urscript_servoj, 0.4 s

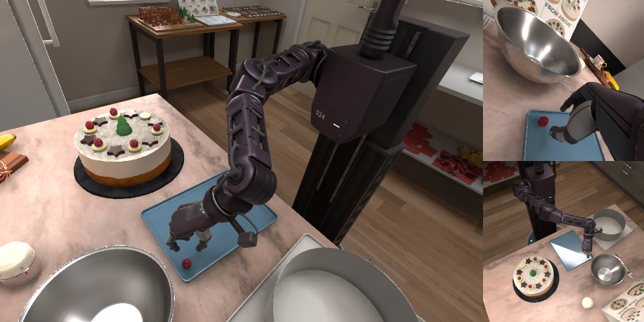R joints 96 -14 -109 50 68 -80 97, 608 116 64, 3 -2 -100, 89 -46 4, 18, tips 13 18 104, 13 61 105, 6 37 62, -8 34 55, -18 33 50. Torso joints 612. Base. Camera 705 366 527, -47 -59 -66, -83 54 11
servoj([1.6711, -0.2477, -1.9047, 0.8755, 1.1816, -1.4037, 1.6895])
rq_move(198)
set_thumb([0.013, 0.018, 0.104])
set_index([0.013, 0.061, 0.105])
set_middle([0.006, 0.037, 0.062])
set_ring([-0.008, 0.034, 0.055])
set_little([-0.018, 0.033, 0.050])
set_torso([0.612])
set_base([0.000, 0.000, 0.0000])

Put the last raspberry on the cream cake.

servoj([1.6304, -0.2800, -1.9155, 0.8042, 1.1656, -1.3764, 1.6701])
rq_move(200)
set_thumb([0.012, 0.019, 0.104])
set_little([-0.018, 0.033, 0.049])
